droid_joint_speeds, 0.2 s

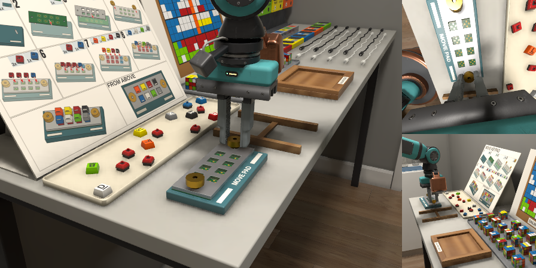R joints -49 2 111 0 67 109, 450 444 40, 0 0 -100, 86 50 1, 22. Camera 20 819 293, 74 -54 -40, -59 -81 -1

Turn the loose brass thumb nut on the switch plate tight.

[0.00, 0.00, 0.00, -0.01, 0.01, 2.08, 0.85]
